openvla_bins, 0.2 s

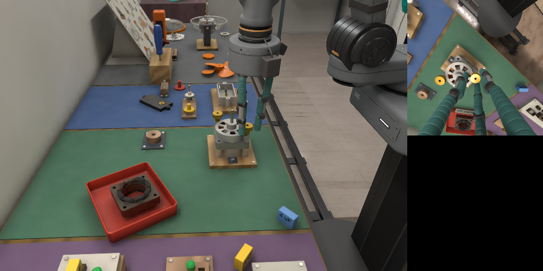R 101 -26 726, 0 83 56, 100 5 -8, 33. Base. Camera 489, -1 -83 -56

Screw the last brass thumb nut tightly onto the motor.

129 128 128 128 58 81 65 128 128 128
